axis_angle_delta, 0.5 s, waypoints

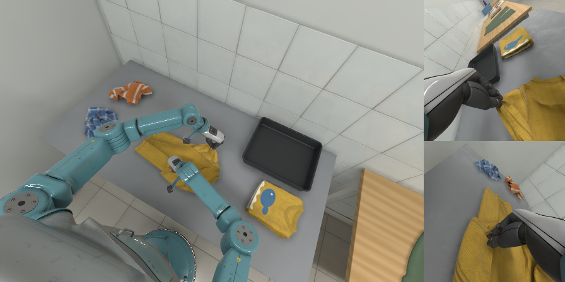R 434 172 813, 0 1 -100, 34 94 1, 0, tips 15 44 125, 22 51 126, 5 43 124. L 606 87 908, 0 0 -100, -50 87 0, 0, tips 12 -41 125, 22 -48 125, 4 -49 125. Base. Camera 249 -99 1692, 42 23 -88, 60 -80 7

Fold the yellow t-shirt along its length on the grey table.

right position: -0.7 -1.7 4.3; rotation: -0.29 -0.06 -0.96 1.6; thumb: 0.6 4.0 -2.2; index: -0.5 -2.9 -1.6; middle: 0.0 -1.0 -0.6
left position: 0.2 -0.3 0.2; rotation: 0.02 -0.03 1.00 0.4; thumb: 0.8 -4.0 -2.2; index: -0.4 2.5 -1.4; middle: 0.1 1.2 -0.7
base: 0.0 0.0 0.0
